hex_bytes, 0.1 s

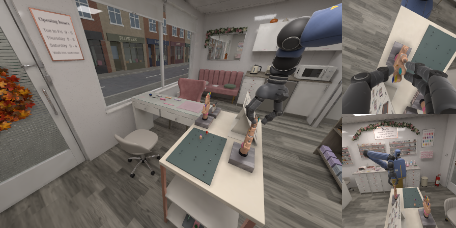R 431 287 480, -3 100 0, -97 -3 24, 26, tips 0 -23 176, 15 25 178, -15 24 178. Camera 1413, 0 47 88, 100 0 0

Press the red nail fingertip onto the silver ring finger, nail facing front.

800800800800800800D3D800800800800800800800800800
